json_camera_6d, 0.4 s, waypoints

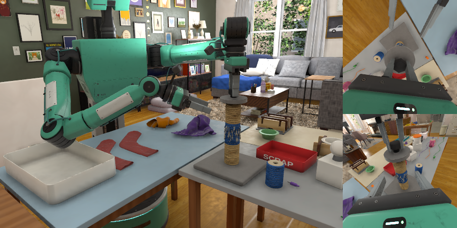R 121 -25 916, 94 34 6, -3 26 -96, 84. L 214 -75 899, 2 96 27, -4 -26 96, 30. Base. Camera 1098, -3 -96 -26
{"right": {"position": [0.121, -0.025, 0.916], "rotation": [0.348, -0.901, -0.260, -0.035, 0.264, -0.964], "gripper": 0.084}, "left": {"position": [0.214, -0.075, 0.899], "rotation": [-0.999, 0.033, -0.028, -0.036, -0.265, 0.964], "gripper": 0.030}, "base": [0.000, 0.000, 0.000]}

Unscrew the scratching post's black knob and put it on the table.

{"right": {"position": [0.121, -0.025, 0.916], "rotation": [0.348, -0.901, -0.260, -0.035, 0.264, -0.964], "gripper": 0.084}, "left": {"position": [0.214, -0.075, 0.899], "rotation": [-0.620, 0.226, -0.751, -0.784, -0.146, 0.603], "gripper": 0.021}, "base": [0.000, 0.000, 0.000]}
